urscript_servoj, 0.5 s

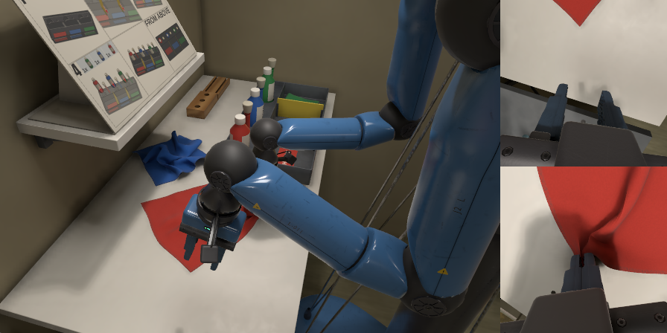R joints -23 -13 106 3 -90 -36, 343 -92 28, 4 7 -100, 86 -51 0, 4. L joints -6 -13 131 -1 -104 -85, 385 190 167, 24 0 -97, -97 0 -24, 40. Torso joints 767. Base. Camera 215 583 704, 17 -77 -62, -97 -24 3
servoj([-0.4034, -0.2192, 1.8497, 0.0474, -1.5676, -0.6315]) # right
rq_move(244) # right
servoj([-0.0983, -0.2267, 2.2819, -0.0216, -1.8170, -1.4827]) # left
rq_move(147) # left
set_torso([0.767])
set_base([0.000, 0.000, 0.0000])

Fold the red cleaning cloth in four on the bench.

servoj([-0.3629, -0.2998, 1.9133, 0.0373, -1.5784, -0.8095]) # right
rq_move(240) # right
